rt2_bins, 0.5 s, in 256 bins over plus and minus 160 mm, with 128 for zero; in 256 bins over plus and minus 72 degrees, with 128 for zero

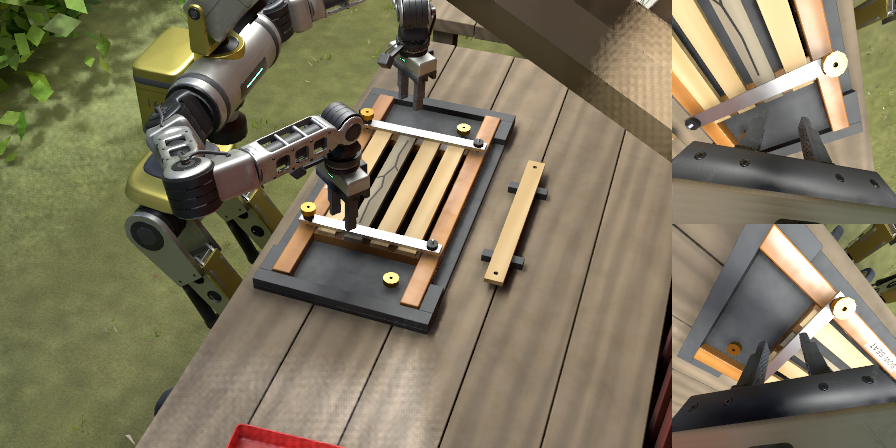R 381 -212 959, 1 0 -100, -80 60 0, 43. L 383 199 959, 0 0 -100, -80 60 0, 43. Base. Camera 864 -1477 2130, -27 70 -66, 93 36 -1

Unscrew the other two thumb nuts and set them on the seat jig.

0 84 147 127 128 128 32 155 83 109 127 128 128 31 156 128 128 128
